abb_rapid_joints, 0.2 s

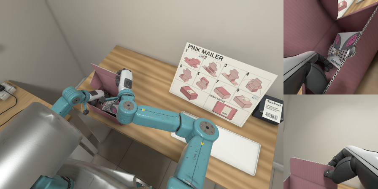R joints 77 21 -75 121 -1 -80 110, 538 51 273, 54 59 -60, 83 -24 51, 0, tips 17 40 123, 21 52 126, 6 50 124. L joints 31 31 -25 109 36 -74 0, 520 195 17, 5 5 -100, -85 53 -1, 63, tips 14 -7 124, 21 -85 125, 4 -85 126. Torso joints 264. Base. Camera 89 -201 873, 52 18 -83, 24 -97 -6
T_ROB_R: MoveAbsJ [77.0,20.6,-75.3,121.3,-1.3,-80.1,110.1], vmax, fine, tool0;
T_ROB_R: g_MoveTo 0.0;
T_ROB_R: Set_thumb [17.2,40.1,123.4];
T_ROB_R: Set_index [20.9,52.2,126.0];
T_ROB_R: Set_middle [6.3,50.4,124.0];
T_ROB_L: MoveAbsJ [31.0,31.2,-25.3,108.7,35.6,-74.4,0.3], vmax, fine, tool0;
T_ROB_L: g_MoveTo 63.1;
T_ROB_L: Set_thumb [14.2,-6.7,123.7];
T_ROB_L: Set_index [21.0,-84.6,125.1];
T_ROB_L: Set_middle [3.9,-85.1,125.5];
Set_torso [264.0];
Set_base [0.0,0.0,0.0];

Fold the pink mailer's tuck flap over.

T_ROB_R: MoveAbsJ [74.9,20.4,-80.8,122.3,-15.1,-79.9,109.7], vmax, fine, tool0;
T_ROB_R: Set_thumb [19.2,71.1,107.4];
T_ROB_R: Set_index [18.7,25.8,112.3];
T_ROB_R: Set_middle [5.2,41.8,118.8];
T_ROB_L: MoveAbsJ [29.6,31.3,-25.3,107.9,35.4,-72.1,-0.5], vmax, fine, tool0;
T_ROB_L: g_MoveTo 60.8;
T_ROB_L: Set_thumb [15.1,-9.2,124.2];
T_ROB_L: Set_index [20.6,-85.1,125.3];
T_ROB_L: Set_middle [3.9,-85.1,125.6];
Set_base [0.0,0.2,0.0];
